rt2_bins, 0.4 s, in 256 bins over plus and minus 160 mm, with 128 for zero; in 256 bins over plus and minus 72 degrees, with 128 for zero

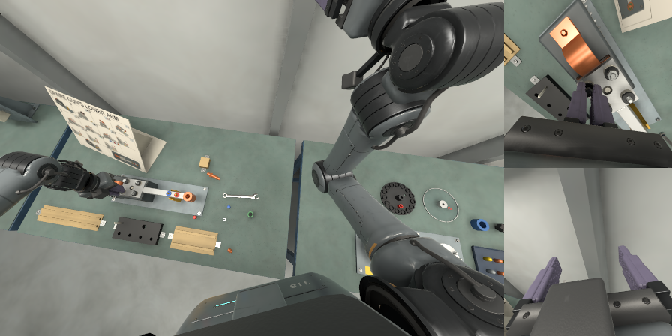R 538 -240 669, 99 0 -14, 0 -100 0, 94. L 448 491 152, 0 0 -100, 35 -94 0, 12. Base. Camera 211 -11 826, 30 -7 -95, -21 -98 0

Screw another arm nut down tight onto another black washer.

0 128 128 128 128 128 128 0 128 129 128 128 128 38 255 128 128 128
